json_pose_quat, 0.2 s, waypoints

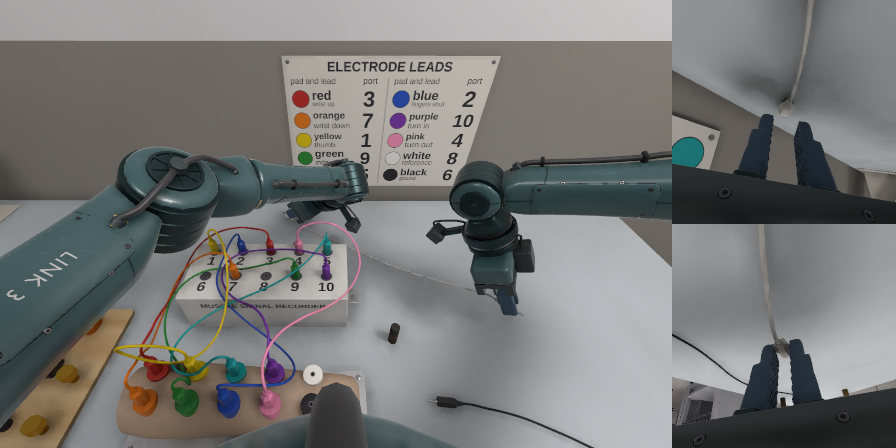R 385 -274 73, -23 -43 -87, 89 -45 -1, 13. L 653 92 40, 48 55 -68, -75 66 1, 22. Base. Head 0 42. Camera 113 0 484, 74 0 -67, 0 -100 0
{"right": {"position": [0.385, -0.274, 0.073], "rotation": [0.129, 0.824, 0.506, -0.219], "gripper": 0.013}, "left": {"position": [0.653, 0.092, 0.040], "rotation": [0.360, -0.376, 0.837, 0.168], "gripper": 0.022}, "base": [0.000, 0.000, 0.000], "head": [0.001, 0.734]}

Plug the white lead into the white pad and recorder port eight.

{"right": {"gripper": 0.000}, "left": {"position": [0.660, 0.099, 0.027], "rotation": [0.363, -0.375, 0.837, 0.166]}}
